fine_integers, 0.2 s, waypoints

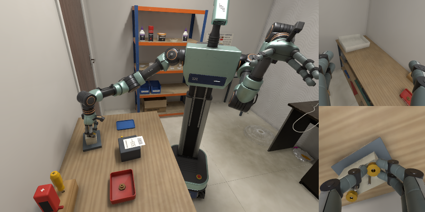R 482 -626 91, 1 -2 -100, 100 9 1, 14, tips 0 -16 145, 12 15 146, -12 16 146. L 635 117 607, 92 -24 -31, -21 -97 12, 126, tips 0 75 145, 12 -74 147, -12 -74 147. Base. Camera 1101 -140 724, -84 -14 -52, -19 98 5
48192,-62601,9089,21058,23101,-94,1405,0,-1554,14533,1152,1534,14580,-1151,1588,14638,63476,11654,60651,23685,-1569,16984,12610,0,7514,14544,1151,-7409,14653,-1152,-7409,14653,0,0,0

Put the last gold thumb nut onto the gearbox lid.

48246,-62411,9024,26049,17341,-156,0,0,-486,14107,1151,812,14326,-1151,783,14371,63483,11677,60643,23677,-1558,16978,12610,0,7516,14544,1152,-7410,14652,-1152,-7410,14652,1,9,0
